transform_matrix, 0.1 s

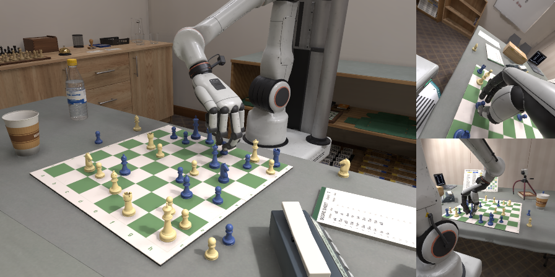R 390 52 45, -1 0 -100, 17 99 0, 16, tips 21 48 177, 33 85 178, 9 86 178, -14 57 94, -31 56 85. Base. Camera 1100 576 415, -71 -59 -38, -64 77 2
matrix: -0.986 0.166 -0.006 0.390 0.166 0.986 0.003 0.052 0.007 0.001 -1.000 0.045; gripper: 0.016; thumb: 0.021 0.048 0.177; index: 0.033 0.085 0.178; middle: 0.009 0.086 0.178; ring: -0.014 0.057 0.094; little: -0.031 0.056 0.085
base: 0.000 0.000 0.000

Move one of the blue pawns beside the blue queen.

matrix: -0.986 0.167 -0.003 0.389 0.167 0.986 0.002 0.051 0.003 0.002 -1.000 0.041; gripper: 0.008; thumb: 0.021 0.053 0.177; index: 0.033 0.079 0.178; middle: 0.009 0.081 0.178; little: -0.030 0.056 0.085
